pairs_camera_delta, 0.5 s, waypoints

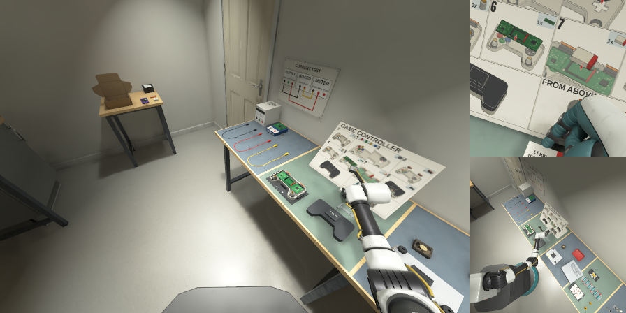R 552 171 776, -20 43 88, 88 -31 35, 13, tips 15 27 124, 16 64 125, 7 45 63, -10 42 56, -22 42 51. Base. Camera 691, 0 -76 -66

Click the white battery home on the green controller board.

position x=-102 y=-58 z=-9 rotation rx=-0.5 ry=-1.0 rz=-0.2 grip=-13 thumb thumb_x=+2 thumb_y=+18 thumb_z=-5 index index_x=+2 index_y=-17 index_z=-6 middle middle_x=+0 middle_y=+0 middle_z=+0 ring ring_x=+0 ring_y=+0 ring_z=+0 little little_x=+0 little_y=+0 little_z=+0 | base forward=+0 left=+0 turn_left=+0.0
